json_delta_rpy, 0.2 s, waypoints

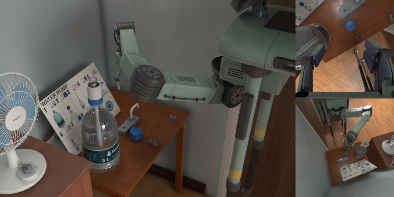R 651 49 327, 0 0 -100, -51 -86 0, 81. Base. Camera -137 1087 1124, 46 -69 -56, -84 -55 -1

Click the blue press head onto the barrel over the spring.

{"arm": {"position": {"x": -3.0, "y": -12.6, "z": -66.4}, "rotation": {"roll": -0.5, "pitch": -0.3, "yaw": 6.1}}, "base": {"forward": -0.2, "left": 0.0, "turn_left": 0.0}}
